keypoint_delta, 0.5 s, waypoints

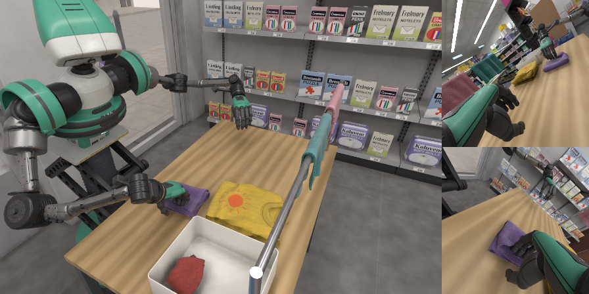R -172 632 614, 4 100 8, 44 -9 90, 36, tips 15 21 124, 21 72 125, 4 72 125, -13 73 122, -27 75 109. L 69 549 1007, 4 91 -42, -11 42 90, 34, tips 14 -23 124, 21 -72 126, 4 -71 126, -13 -72 122, -28 -74 109. Base. Camera 666, -1 55 84, 100 2 0

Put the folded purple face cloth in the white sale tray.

R515462530489496475493507484t500498500i500501500m500501500r500501500l500501500 L500500500499502504500498496t500500500i500500500m500500500r500500500l500501500 B500500500
